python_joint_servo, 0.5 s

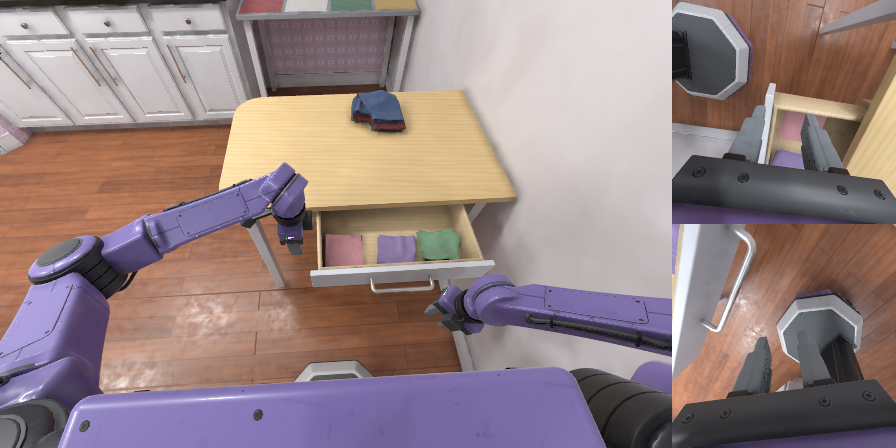R joints 111 86 18 137 -118 -52 -57, 275 -263 821, 11 19 -97, -70 -68 -22, 32. L joints 62 32 103 105 29 114 121, 450 76 918, 0 1 -100, 100 -1 0, 43. Torso joints 821. Base. Head -3 58. Camera 119 -4 1523, 53 -3 -85, -5 -100 0
right.servo_j([1.946, 1.497, 0.320, 2.399, -2.058, -0.905, -1.002])
right.gripper.move(0.032)
left.servo_j([1.088, 0.567, 1.790, 1.825, 0.506, 1.987, 2.112])
left.gripper.move(0.043)
torso.move(0.821)
base.move(0.000, 0.000, 0.000)
head.move(-0.054, 1.012)

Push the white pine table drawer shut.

right.servo_j([1.512, 1.114, 0.595, 2.339, -2.524, -1.090, 0.023])
